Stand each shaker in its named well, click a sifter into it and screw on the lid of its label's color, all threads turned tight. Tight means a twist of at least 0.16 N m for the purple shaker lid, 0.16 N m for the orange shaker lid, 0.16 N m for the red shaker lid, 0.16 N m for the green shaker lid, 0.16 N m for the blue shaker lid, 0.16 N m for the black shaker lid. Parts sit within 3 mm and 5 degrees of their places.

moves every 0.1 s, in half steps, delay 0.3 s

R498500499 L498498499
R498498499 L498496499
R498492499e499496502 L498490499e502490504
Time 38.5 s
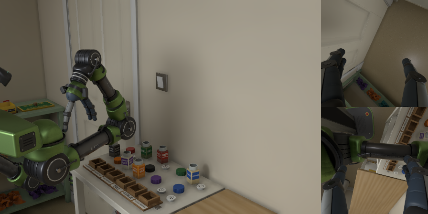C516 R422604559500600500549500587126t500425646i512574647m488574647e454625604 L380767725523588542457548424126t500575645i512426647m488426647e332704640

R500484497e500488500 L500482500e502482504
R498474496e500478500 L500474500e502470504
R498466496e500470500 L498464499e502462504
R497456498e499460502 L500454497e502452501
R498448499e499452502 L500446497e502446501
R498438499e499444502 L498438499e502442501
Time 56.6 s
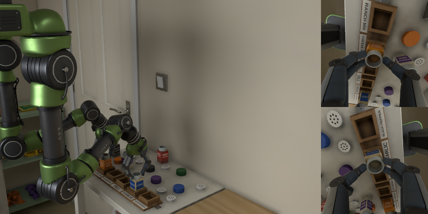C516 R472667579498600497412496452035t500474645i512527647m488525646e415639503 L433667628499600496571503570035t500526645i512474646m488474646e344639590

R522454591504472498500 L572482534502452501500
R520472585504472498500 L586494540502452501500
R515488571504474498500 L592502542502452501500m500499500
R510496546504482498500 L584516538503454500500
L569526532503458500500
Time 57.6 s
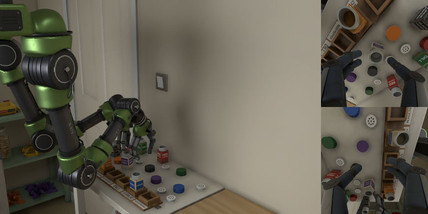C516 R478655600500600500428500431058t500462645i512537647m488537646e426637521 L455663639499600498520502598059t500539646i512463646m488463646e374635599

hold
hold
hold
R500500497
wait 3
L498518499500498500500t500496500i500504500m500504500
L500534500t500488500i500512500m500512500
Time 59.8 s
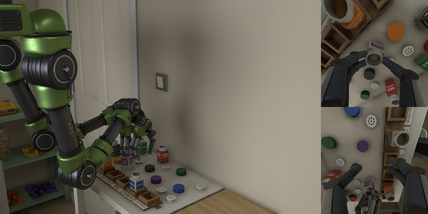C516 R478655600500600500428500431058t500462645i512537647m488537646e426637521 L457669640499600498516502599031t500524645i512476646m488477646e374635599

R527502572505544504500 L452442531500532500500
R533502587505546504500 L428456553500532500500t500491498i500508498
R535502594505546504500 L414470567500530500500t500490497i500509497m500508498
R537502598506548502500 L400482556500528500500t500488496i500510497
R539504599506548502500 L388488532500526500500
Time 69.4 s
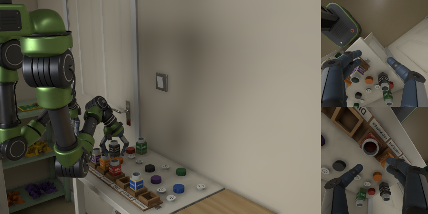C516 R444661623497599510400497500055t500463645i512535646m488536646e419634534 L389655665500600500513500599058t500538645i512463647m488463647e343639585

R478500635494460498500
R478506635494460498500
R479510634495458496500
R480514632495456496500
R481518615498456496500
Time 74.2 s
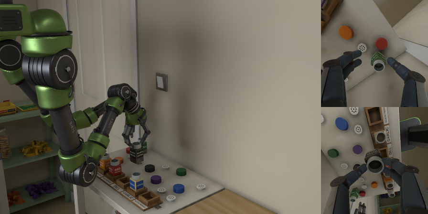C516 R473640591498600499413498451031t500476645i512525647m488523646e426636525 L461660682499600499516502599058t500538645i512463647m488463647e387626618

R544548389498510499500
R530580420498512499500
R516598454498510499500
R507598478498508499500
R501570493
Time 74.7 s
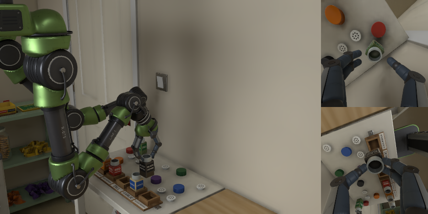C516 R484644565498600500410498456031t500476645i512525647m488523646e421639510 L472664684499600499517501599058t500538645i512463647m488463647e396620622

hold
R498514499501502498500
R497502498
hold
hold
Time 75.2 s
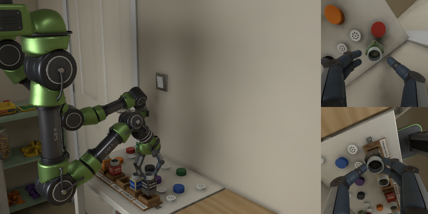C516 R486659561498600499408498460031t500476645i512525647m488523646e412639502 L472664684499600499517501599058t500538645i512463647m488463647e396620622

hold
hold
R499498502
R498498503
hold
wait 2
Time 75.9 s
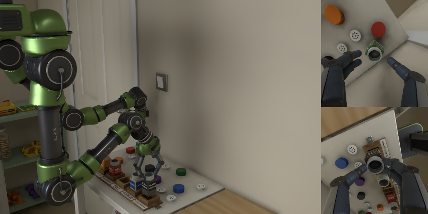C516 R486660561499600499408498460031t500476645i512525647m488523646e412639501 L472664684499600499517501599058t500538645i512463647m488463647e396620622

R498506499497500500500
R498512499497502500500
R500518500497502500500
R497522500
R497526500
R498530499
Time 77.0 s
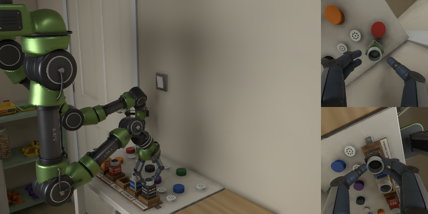C516 R485665562498600498408498461031t500476645i512525647m488523646e411639500 L472664684499600499517501599058t500538645i512463647m488463647e396620622

hold
Rt500505499i500494499m500496499 L500518500498500499500t500492500i500508500m500509500
Rt500501500i500500501m500500501 L500536500t500488500i500512500m500512500
Rt500499500i500502500m500502500 L499538502t500488500i500512500m500512500
R500496500t500497500i500503500m500503500 L497526500t500499500i500501500m500501500
R509472505500502500500t500496500i500504500m500504500 L498512499t500496499i500504499m500504499
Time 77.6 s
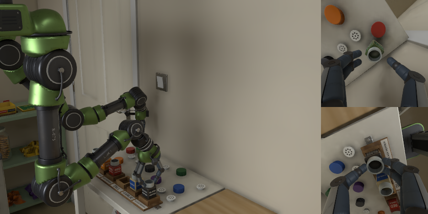C516 R486668562498600498408498461031t500476645i512525646m488523646e410639500 L472664684499600499517501599056t500537645i512464647m488464647e396620622

R524448511500504500500t500492500i500508500m500508500 Lt500497500i500504500m500504500
R556444526500508500500t500490500i500508500m500509500 Lm500506500
R587458541500510500500 Lt500501500i500500501m500501500
R610484551500512500500m500504500 Lt500495499i500503499m500503499
R621506557500512500500 Lt500490497i500507498m500506498
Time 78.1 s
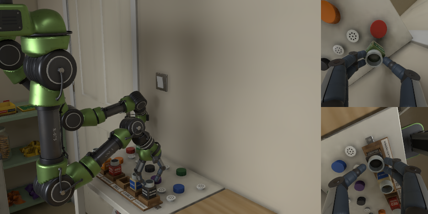C516 R487665562498600498408498462041t500471645i512530647m488529646e412639502 L472669684500600498517502599035t500526645i512475646m488475647e396620622

R622526555501512498500 L497498500t500491498i500506498m500505498
R620538554501512498500 L497492495t500491498i500507498m500507498
R618546554501510498500 L496474476500502500500
R615554555501510498500 L497454449501504498500i500508498
R613562554502510497500 L501446414501506498500
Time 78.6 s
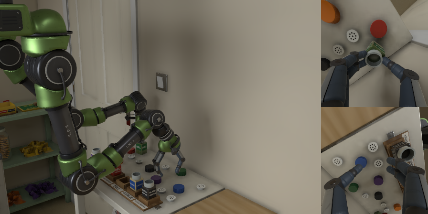C516 R507662572497600498405497469055t500463645i512536647m488535646e430637516 L472670684500600498517502599032t500525645i512476647m488476646e396620622

R606568550502512497500 L508448384500506500500
R590568541502510497500 L516456367t500491497i500509498m500508498
R569564532501510498500 L520464358497504500500t500489497m500509498
R541546519 L518472354497506500500t500488496i500511497m500510497
L514476350
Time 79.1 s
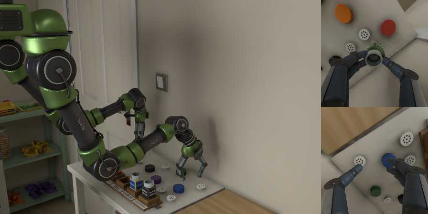C516 R531673583497600498403497476055t500463645i512536647m488535646e447631528 L472663673500600499519501598032t500524645i512476647m488477646e393623616

R505508504 L501480350500506500500
L485482351
R497498500501500498500 L468486353500506500500
L455488357
L444492361499506502500
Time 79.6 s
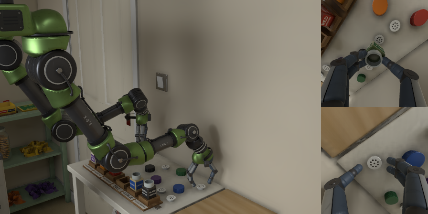C516 R540682587497600499402497480055t500463645i512536647m488535646e454626533 L476657644500600498522502597031t500524645i512476647m488477646e392627605

L437492364499506502500
L437496364499508502500
L442500367497508500500
L456516391497512500500
L471532421497512500500
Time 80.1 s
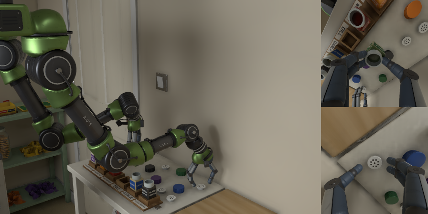C516 R540682587498600499402498480055t500463645i512536647m488535646e454627533 L467655616500600499526501597031t500524645i512476647m488477646e383632594

L485530455499510502500
L492518478
hold
L497502498
hold
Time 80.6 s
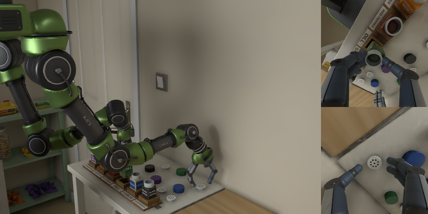C516 R540682587498600499402498480055t500463645i512536647m488535646e454626533 L459658596500600498533502595031t500524645i512476647m488477646e374635589

hold
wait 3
L498496503
hold
hold
L497498500
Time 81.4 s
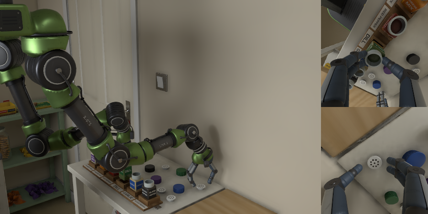C516 R540682587498600499402498480055t500463645i512536647m488535646e454626533 L459660595499600498534502594031t500524645i512476647m488477646e373635588

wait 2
L498506499
L498514499
L498520499
L498522499
L497526500
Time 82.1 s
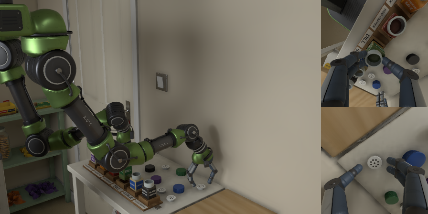C516 R540682587498600499402498480055t500463645i512536647m488535646e454626533 L459660595499600498534502594031t500524645i512476647m488477646e373635589

L497528500
L497528500
L497524500
L497516500
hold
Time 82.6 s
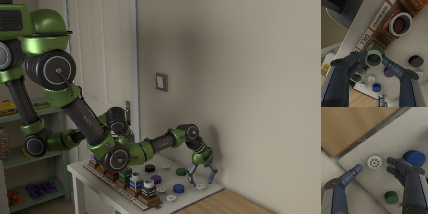C516 R540682587498600499402498480055t500463645i512536647m488535646e454626533 L459665595499600498534502594031t500524645i512476647m488477646e372636589

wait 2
Lt500494498i500506498m500505499
L497500500t500499500i500500501m500500501
L497498500t500501500i500498500m500498500
L499492502t500503500i500497500m500497500
L507470508500504500500t500504500i500496500m500496500
L518448519501508498500t500508501i500492500m500492500
L545444543501514498500t500509501i500492500m500491500
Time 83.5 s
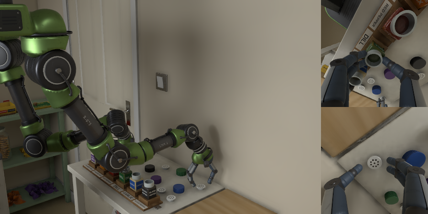C516 R540682587498600499402498480055t500463645i512536647m488535646e454626533 L459668595500600498534502594033t500525645i512475647m488476647e371636589

L569458567500518500500
L587484587500520500500t500504500
L594506594500520500500t500502500
L595526596501520498500i500499500
L594538594500520497500t500501500
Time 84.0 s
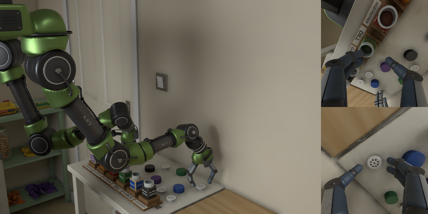C516 R540682587498600499402498480055t500463645i512536647m488535646e454626533 L465660600500600498540502592052t500535646i512466647m488466647e378634590

L592548593500518497500
L592556590500518497500
L589564588501518498500
L584568584501520498500
L570570570501518498500
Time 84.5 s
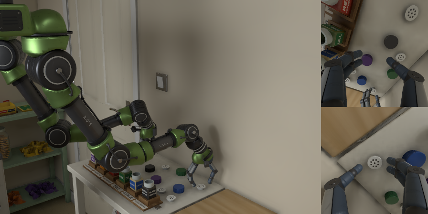C516 R540682587498600499402498480055t500463645i512536647m488535646e454627533 L485665619499600498552502586055t500537645i512464647m488465647e392628596

L553564555500516497500
L531546532
hold
hold
L499502502
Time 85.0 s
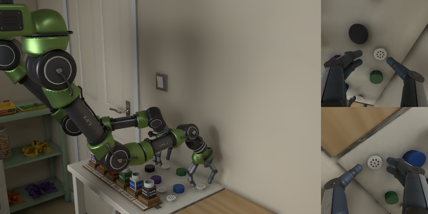C516 R540682587498600499402498480055t500463645i512536647m488535646e454627533 L501678635498600498562503579055t500537645i512464647m488465647e406618604

L497500500501502498500
hold
hold
R500514500t500504501i500495500m500496500 L499516502t500496500i500504500m500504500
R498528499503500500500t500512501i500488500m500488500 L499530502t500488500i500512500m500512500
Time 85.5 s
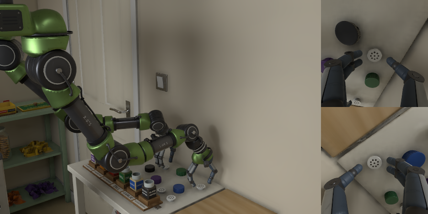C516 R540682587498600499402498480055t500463645i512536647m488535646e454627533 L503681636499600498564502577055t500537645i512464647m488465647e408616605

R498530499i500488499 L499532502500498500500t500488500i500512500m500512500
R497522500i500492500m500492500 L500522500i500508500m500508500
Rt500505498i500496499 L498510499t500496499i500504499m500504499
Rt500501500i500497500m500497500 Lt500492497i500507498m500507498
Rt500504499 Lt500487496i500511497m500510497
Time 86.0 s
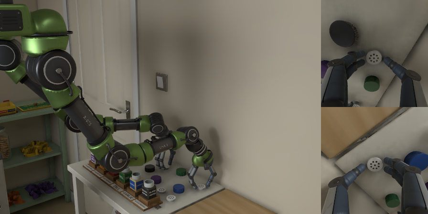C516 R540685587498600500402498480037t500472646i512527647m488527647e454627533 L503685637499600499564502577038t500528646i512473647m488473647e409615605

Rt500509498i500494499m500494499
R497502500t500514496i500491497m500491497
Ri500490497m500491497
R496500499t500513496m500490497 L496500499
R494494498 L496494499
R483472492 L488468496500502500500
R468446485500498500500 L476436491500504500500
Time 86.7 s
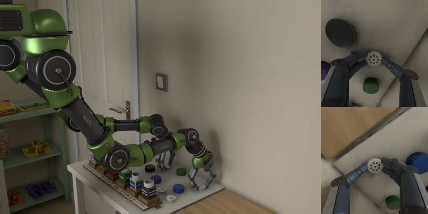C516 R540686587498600500402499480029t500477645i512523646m488523646e454627533 L503686637499600499564501577030t500523644i512477646m488477646e409615605

R441424474498496499500 L452410480501506498500
R417416463498494499500 L428398469500506500500
R398418452500494500500 L402404456500508500500
R390424446499494502500 L387416449500508500500
R385430445499494502500 L377432446499508502500
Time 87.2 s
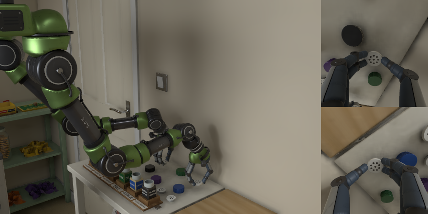C516 R537680585498600500402499480029t500477645i512523646m488523646e450629530 L501679636499600499565501576029t500523644i512477646m488477646e405619604

R384436444 L371444444499508502500
R379444443499494502500 L367454443499510502500
R378450442 L363464441499510502500
R375458439499494502500 L362474439500510503500
R376470441499494502500 L365484439500510503500
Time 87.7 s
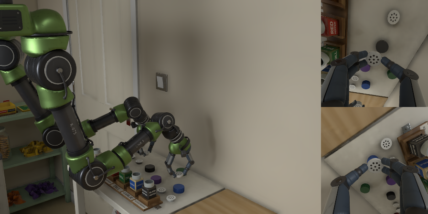C516 R516665576499600500403499476029t500477645i512523646m488523646e435636520 L480663626500600499569501573029t500523644i512477646m488477646e386631599

R391492447499494502500 L381500447500510503500
R414512460499494502500 L402514456499508502500
R446518475 L437516473
L466512486
hold
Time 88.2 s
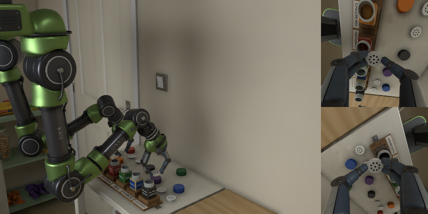C516 R490658563499600500404499472029t500477645i512523646m488523646e418639507 L452658614499600500574501567029t500523644i512477646m488477646e363638593

hold
R498500499
hold
hold
hold
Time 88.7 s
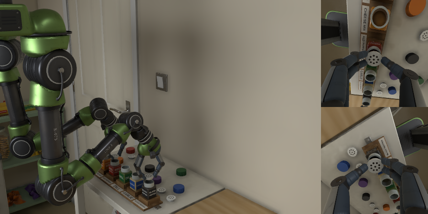C516 R486660561498600499405498470029t500477645i512523646m488523646e413639502 L446660612499600499575502566029t500523644i512477646m488477646e355639592

hold
L498500499
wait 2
R498504499 L498504499
R500508500502500501500 L498508499
R500514500 L498514499500500503500
R498518499 L498516499
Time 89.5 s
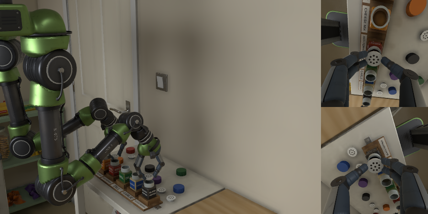C516 R486660561498600499405498470029t500477645i512523646m488523646e413639502 L446660611499600499575502566029t500523644i512477646m488477646e355639592

R498520499 L498518499
R498518499 L498518499
R498516499 L497516500
R497512500 L497512500
R497508500 L497508500
